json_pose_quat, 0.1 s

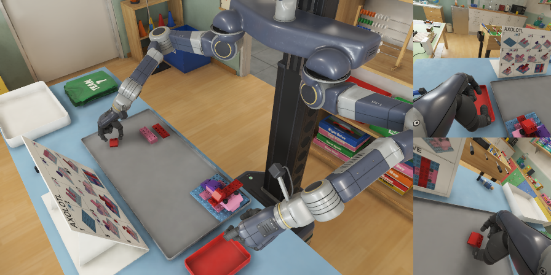R 560 -367 817, 0 1 -100, 85 -52 -1, 26, tips 14 18 124, 15 75 125, 7 43 74, -10 40 66, -21 40 59. L 513 303 950, -4 -68 -73, -99 -5 10, 15, tips 17 -26 107, 17 -67 108, 6 -44 74, -10 -40 66, -22 -39 59. Base. Camera 831 625 1649, -45 -60 -67, -78 63 -4
{"right": {"position": [0.560, -0.367, 0.817], "rotation": [0.004, -0.873, -0.488, -0.001], "gripper": 0.026, "thumb": [0.014, 0.018, 0.124], "index": [0.015, 0.075, 0.125], "middle": [0.007, 0.043, 0.074], "ring": [-0.010, 0.040, 0.066], "little": [-0.021, 0.040, 0.059]}, "left": {"position": [0.513, 0.303, 0.950], "rotation": [0.284, 0.685, -0.629, 0.233], "gripper": 0.015, "thumb": [0.017, -0.026, 0.107], "index": [0.017, -0.067, 0.108], "middle": [0.006, -0.044, 0.074], "ring": [-0.010, -0.040, 0.066], "little": [-0.022, -0.039, 0.059]}, "base": [0.000, 0.000, 0.000]}

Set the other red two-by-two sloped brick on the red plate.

{"right": {"position": [0.560, -0.367, 0.809], "thumb": [0.015, 0.018, 0.124], "middle": [0.007, 0.044, 0.074], "little": [-0.021, 0.040, 0.058]}, "left": {"thumb": [0.017, -0.025, 0.107], "index": [0.017, -0.068, 0.108], "ring": [-0.010, -0.040, 0.065], "little": [-0.021, -0.039, 0.059]}}
